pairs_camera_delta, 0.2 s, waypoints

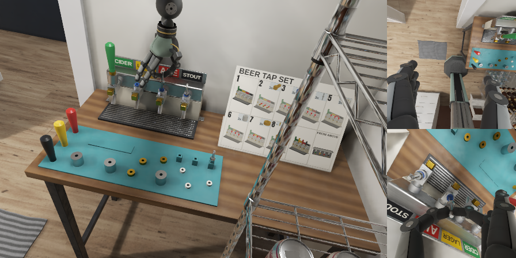R -107 -178 883, -16 76 62, -81 26 -53, 2, tips 0 -11 128, 23 88 140, 0 9 130, -23 82 144. L -584 -461 607, -12 74 66, 98 21 -5, 126, tips 0 76 145, 23 -74 147, 0 -74 147, -23 -74 147. Base. Camera 671, 12 -74 -66

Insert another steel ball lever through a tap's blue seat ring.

R: position x=-2 y=+12 z=+10 rotation rx=+0.1 ry=+0.0 rz=+0.1 grip=-2 thumb thumb_x=+0 thumb_y=+5 thumb_z=-4 index index_x=+0 index_y=+0 index_z=+0 middle middle_x=+0 middle_y=-11 middle_z=-6 ring ring_x=+0 ring_y=+0 ring_z=+0 | L: position x=+0 y=+0 z=+0 rotation rx=+0.0 ry=+0.0 rz=+0.0 | base forward=+0 left=+0 turn_left=+0.0
